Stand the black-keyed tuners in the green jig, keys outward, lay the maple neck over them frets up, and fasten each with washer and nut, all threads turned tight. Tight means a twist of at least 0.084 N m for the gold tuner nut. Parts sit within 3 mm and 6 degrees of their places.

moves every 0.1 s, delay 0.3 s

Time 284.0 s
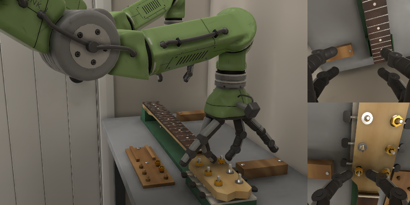C514 R537574425499600500411499455126t518396628i518603628m482518647r482482647e472512382 L514552541500600500400500503066t519541646i518459646m482459646r482541646e458511491

R501499506500445499500
R500499506500445500500
R499499507501445500500
R497500507501445500500
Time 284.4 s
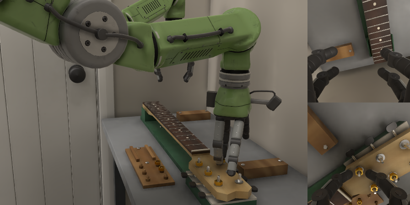C514 R539574428500600500475500403126t518396628i518603628m482518647r482482647e474508384 L514552541500600500400500503066t519541646i518459646m482459646r482541646e458511491

R496500506500448500500
R496501503500468500500
R498503500
hold
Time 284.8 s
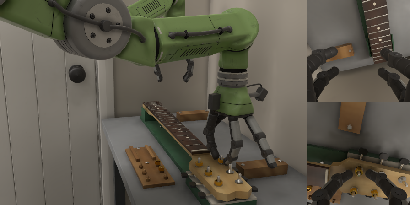C514 R538574431500600500556500417126t518396628i518603628m482518647r482482647e475505386 L514552541500600500400500503066t519541646i518459646m482459646r482541646e458511491

hold
R500501498500500500500
hold
Rr500501499
Rm500496501r500504501
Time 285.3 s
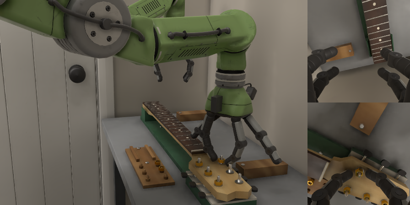C514 R538575432500600500570500429126t518396628i518603628m482518647r482482647e475505387 L514552541500600500400500503066t519541646i518459646m482459646r482541646e458511491

Rm500492497r500508497
Rr500507498
Rm500496498r500504498
R499499499m500497499r500504499
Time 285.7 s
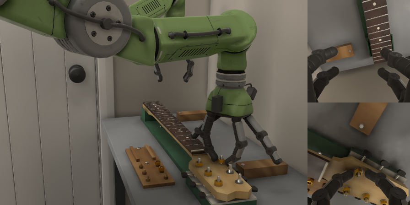C514 R538574432500600500570500429126t518396628i518603628m482517647r482483647e476505387 L514552541500600500400500503066t519541646i518459646m482459646r482541646e459511491

Rr500503499
Rr500504499
Rr500505498
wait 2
R500499498500508500500
R501499497500518500500
R502499495500528500500
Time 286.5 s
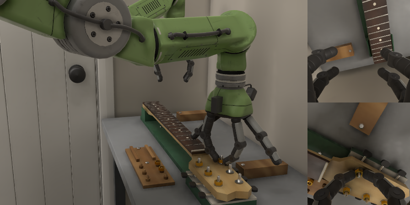C514 R538575432500600500570500429126t518396628i518603628m482513645r482487645e475505386 L514552541500600500400500503066t519541646i518459646m482459646r482541646e458511491

R502499494500537499500
R501499492500546499500
R500500491500552500500
R498500491500554500500
